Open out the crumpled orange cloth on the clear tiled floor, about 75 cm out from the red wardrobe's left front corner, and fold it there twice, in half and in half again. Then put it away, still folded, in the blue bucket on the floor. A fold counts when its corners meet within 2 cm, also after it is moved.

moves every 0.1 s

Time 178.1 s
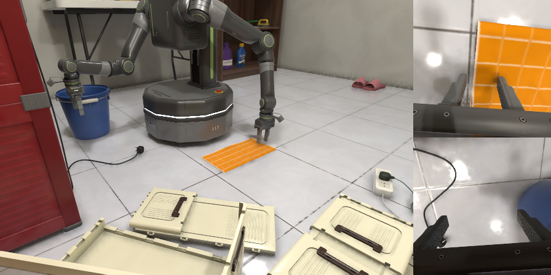C525 R345605551500600500439500579110e390561607 L576656563494600496422493438048e571533588

L500510500
hold
hold
L500500500
hold
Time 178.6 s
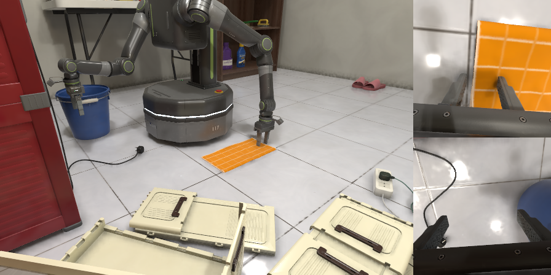C525 R345605551500600500439500579110e390561607 L576659563494600495422492438048e570535588

hold
hold
L500500500500500500460
L500501500500500500460
L500501500500500500460
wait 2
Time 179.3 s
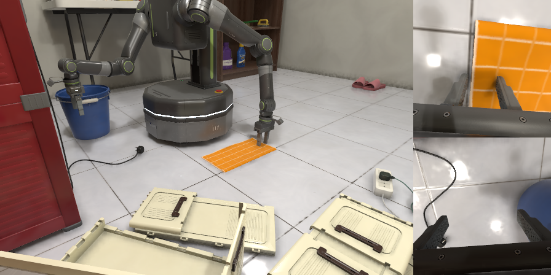C525 R345605551500600500439500579110e390561607 L576659563494600496422493438044e570536588

L500500500500500500490
L501500501500500500490
L501501501500500500495
hold
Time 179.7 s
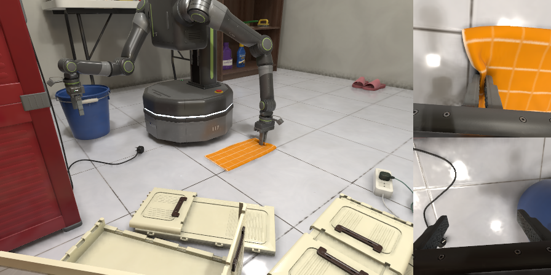C525 R345605551500600500439500579110e390561607 L576659563494600495422492438012e570535588

L500501500500500500494
L499501500500500500490
L500501500500500500492
L500501500500500500495
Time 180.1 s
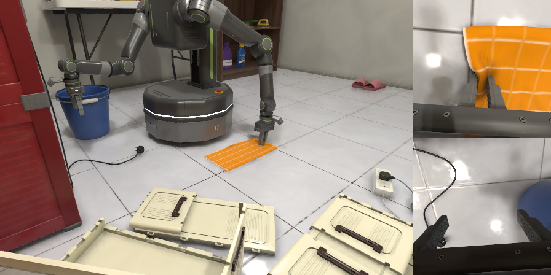C525 R345605551500600500439500579110e390561607 L576659563494600495422492438015e570536588

L499501500500500500492
L499501500500500500492
L500501500500500500495
L500501500
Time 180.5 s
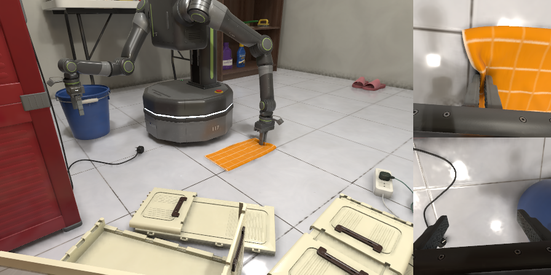C525 R345605551500600500439500579110e390561607 L576659563494600495422492438007e570535588

hold
hold
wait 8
L500500500
hold
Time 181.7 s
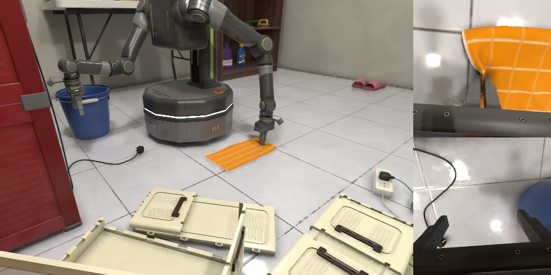C525 R345605551500600500439500579110e390561607 L576659563494600495422492438005e570535588

hold
L498489499501500499500
L495478497504501498500
L491470494509501497500
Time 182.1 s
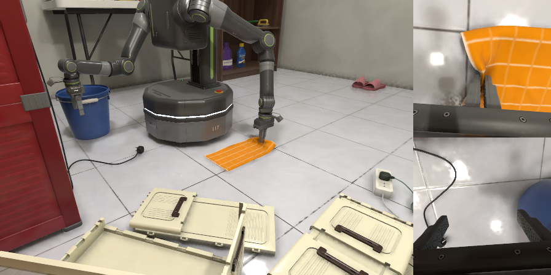C525 R345605551500600500439500579110e390561607 L574653562496600500421497439005e572531588

L488467491514501495500
L486466488516501491500
L483467486515501489500
L480469484510501488500
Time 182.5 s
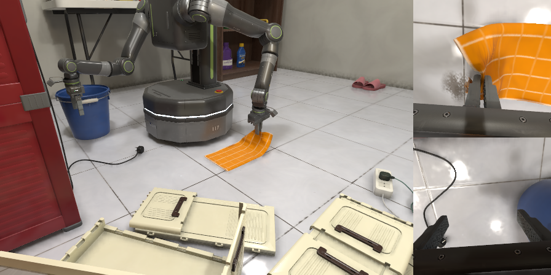C525 R345605551500600500439500579110e390561607 L568640558507598520421518442005e578522578

L476471482505500489500
L473476481501500490500
L471481479499501491500
L469486477498501494500
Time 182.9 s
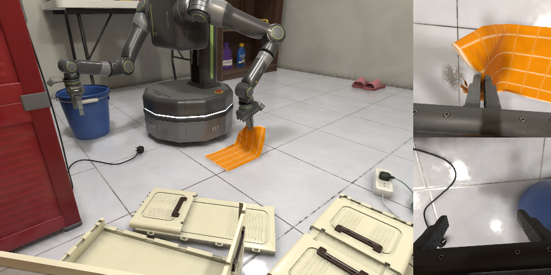C525 R345605551500600500439500579110e390561607 L555628548524594522424533443005e579523570

L468490476498501495500
L467496476500500493500
L467502476503500490500
L468508476506500489500
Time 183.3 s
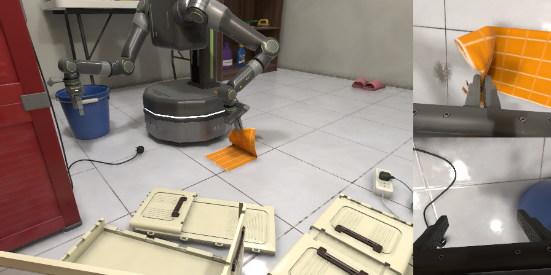C525 R345605551500600500439500579110e390561607 L541628537535591524428542444005e572537563

L469512477509500488500
L471517478510500488500
L473521480510499489500
L478519484508499490500
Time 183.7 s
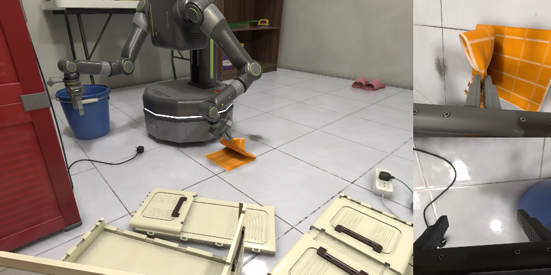C525 R345605551500600500439500579110e391561607 L528636527549579537438561451005e552560553

L484514488506500492500
L492507494
L498502498501500499500
hold
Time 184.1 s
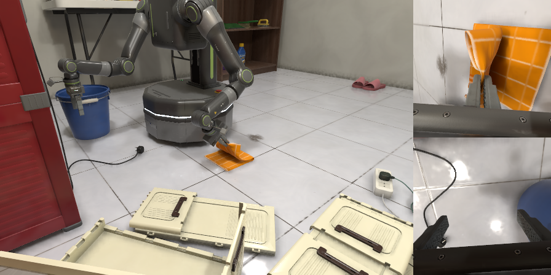C525 R345605551500600500439500579110e391561607 L525639525553574541441567454005e542567550

hold
hold
hold
hold
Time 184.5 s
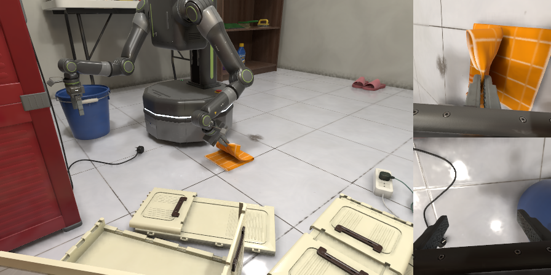C525 R345605551500600500439500579110e391561607 L525639525553575540441567454005e542567550

hold
hold
hold
hold
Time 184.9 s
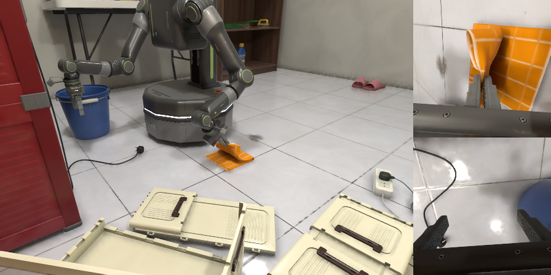C525 R345605551500600500439500579110e391561607 L525639525553575540441567454005e542567550

hold
hold
L496506498501500498500
L492513494502500497500
L489517493502500497500
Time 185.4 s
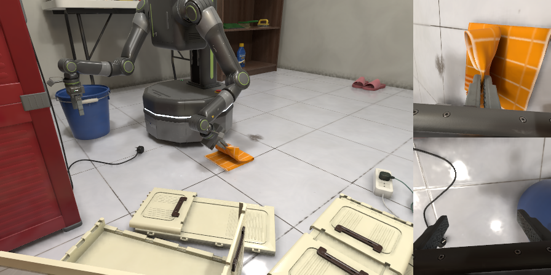C525 R345605551500600500439500579110e391561607 L523643523555572542443569456005e538569548

L490519493502500498500
L492518494502500497500
L494516495502500497500
L495515496502501497500
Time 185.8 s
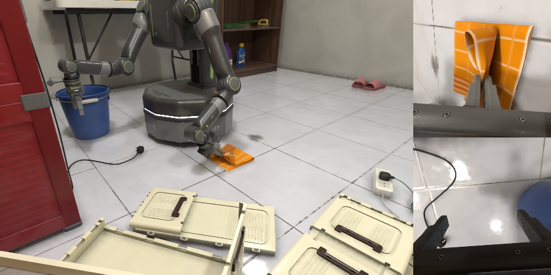C525 R345605551500600500439500579110e391561607 L520651521558568545446573458005e527573544

L496513497
L498508498500500499500
L500502500
hold
